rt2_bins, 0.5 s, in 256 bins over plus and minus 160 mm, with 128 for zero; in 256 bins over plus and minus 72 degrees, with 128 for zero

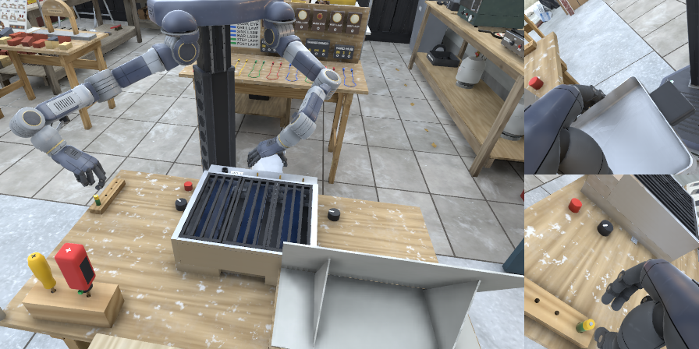R 317 -627 107, 0 0 -100, 63 78 0, 28, tips 15 25 124, 23 68 126, 6 68 125, -10 40 66, -22 39 60. L 412 -39 41, -13 11 -98, 67 75 0, 96, tips 16 20 119, 21 -114 120, 4 -111 124, -13 -111 120, -28 -104 102. Base. Camera 1248 -620 761, -66 44 -61, 53 85 4

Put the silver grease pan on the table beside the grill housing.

0 128 128 128 128 128 128 180 128 128 128 128 128 128 128 128 128 128 128 128 128 128 128 132 124 126 124 124 128 0 128 128 128 128 128 128 128 128 128 128 128 128 128 128 128 128 128 128
